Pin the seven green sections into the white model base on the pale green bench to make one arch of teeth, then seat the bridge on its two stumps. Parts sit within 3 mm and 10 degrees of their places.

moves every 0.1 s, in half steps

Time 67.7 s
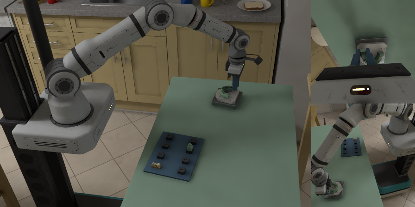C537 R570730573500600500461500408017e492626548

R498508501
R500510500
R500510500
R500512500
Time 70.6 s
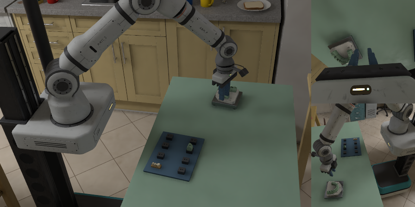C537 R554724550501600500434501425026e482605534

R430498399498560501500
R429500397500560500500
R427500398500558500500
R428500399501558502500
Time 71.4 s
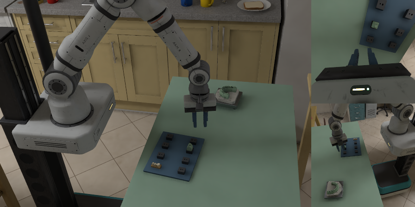C537 R523724505500600500400500506026e468590512

R448508425500548500500
R460516442498536501500
R472522460498522501500
R485526478
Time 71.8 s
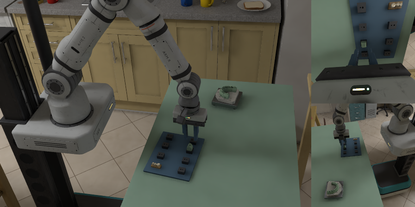C537 R515726493501600500405500532026e466589505

R493522490
hold
R500502500500500500500
hold
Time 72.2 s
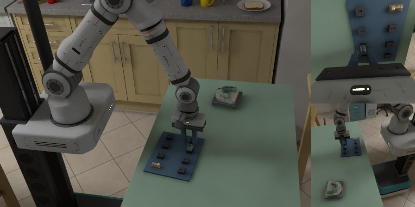C537 R514730491500600500406500534026e468591503

hold
R499516498
R498530496
R498534496500502500500
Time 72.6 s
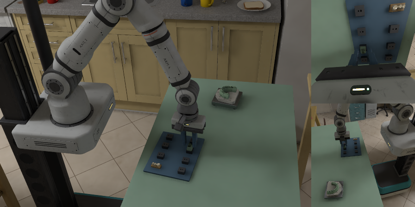C537 R514733491500600500406500534026e470592503

R501528497
R500516500
hold
hold
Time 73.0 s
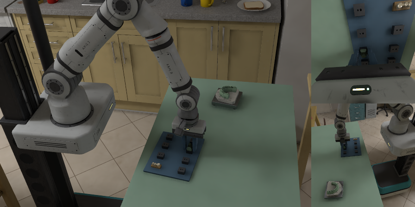C537 R514737491500600500406500535026e472595502

hold
R500500500500500500474
hold
hold
hold
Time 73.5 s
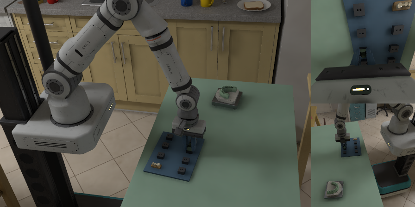C537 R514737491500600500406500535017e472595502

hold
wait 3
R500482500
R501462502
R504440509500498500500
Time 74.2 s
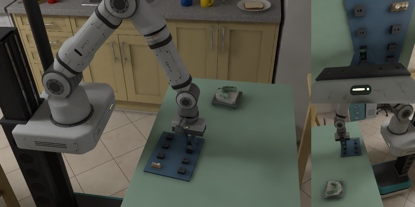C537 R514733491500600500406500535017e470593503

R513432522500494500500
R537442549500480500500
R557460575500464500500
R571480594501448502500
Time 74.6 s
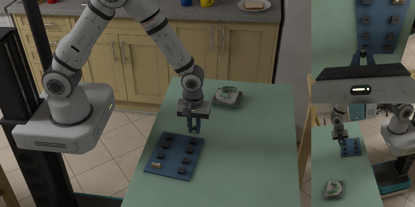C537 R521722500500600500402500521017e466588510

R574494600500438500500
R575500602500434500500
R575500602502434499500
R577500602502434499500
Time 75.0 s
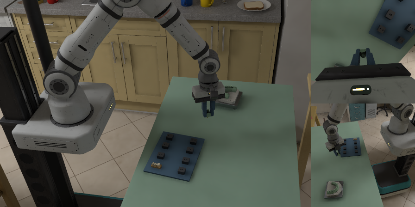C537 R536721521500600499403499476017e473593521

R576500601502434499500
R576500601500434500500
R573500598501434497500
R567500592501434497500
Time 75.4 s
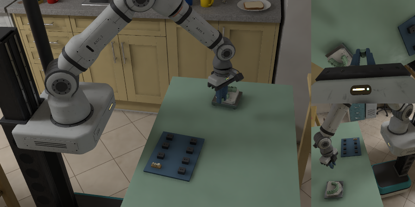C537 R551721542500600499425499434017e481602532

R560500582502438499500
R551502566500450500500
R540506554500464500500
R528508538502480499500
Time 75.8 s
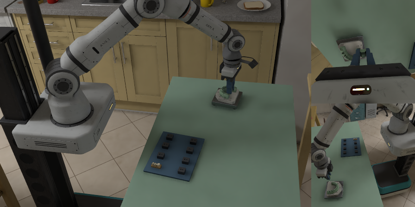C537 R562722557499600499454499411017e486612539

R519510524
R508506512
R503502505499500498500
hold
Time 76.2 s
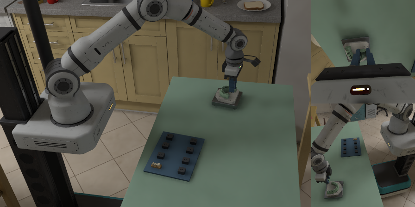C537 R565723560500600500457500410017e488615541

hold
R499514498
R499528498
R499532498
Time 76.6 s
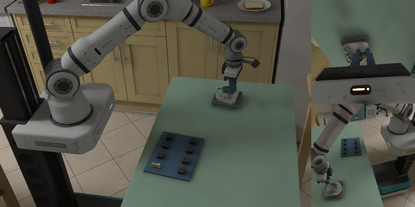C537 R564726560500600500457500410017e489616541

R500526500
R500514500
hold
hold
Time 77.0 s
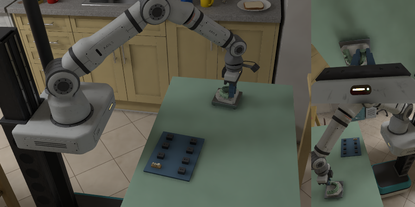C537 R565729560500600500457500410017e490618541

hold
R498500501
R496502502
R496504502
R498508501
R500510500
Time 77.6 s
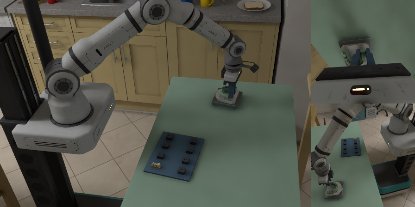C537 R564730561500600500457500410017e490618542

R500510500
R500510500
R500512500
R500510500
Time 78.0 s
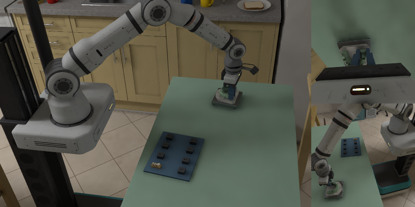C537 R564733561500600500457500410017e491619542

R500508500
R500506500
R500510500
R500500500
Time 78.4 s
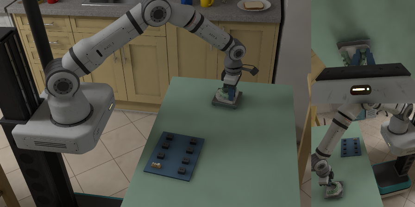C537 R564733560500600500457500410017e491620542

hold
hold
hold
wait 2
R500500500500500500514
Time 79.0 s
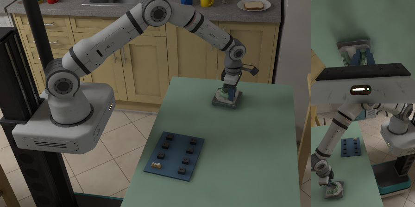C537 R564733560500600500457500410017e491620542

R500500500500500500509
hold
hold
R500490500
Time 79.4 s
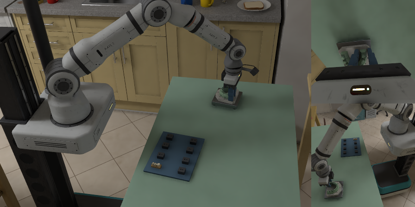C537 R564733560500600500457500410026e491620542

R500470500
R491456491
R470454470
R447466446
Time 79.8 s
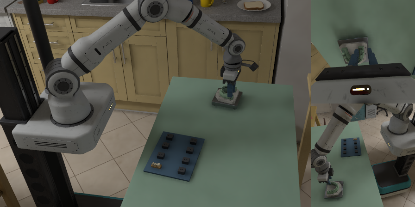C537 R562726558500600500457500410026e488614540

R427480424500498500500
R414494411
R408500407
R407500406499498503500
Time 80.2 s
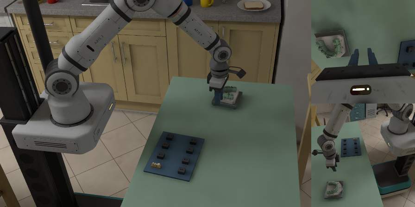C537 R545724541501600500458501409026e479600531

R408498405499496503500
R408500405498496501500
R408500405
R408500407500498500500
